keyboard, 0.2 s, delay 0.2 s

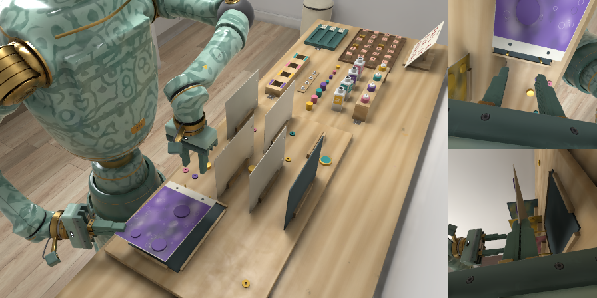R -264 719 496, 100 2 -8, -3 99 -10, 0. L -92 641 624, -1 100 1, -86 -1 51, 40. Base. Camera 813, -2 69 73, 100 3 0

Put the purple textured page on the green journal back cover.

R> a1 f1 s1 L> a1 f1 s3 i2 l1
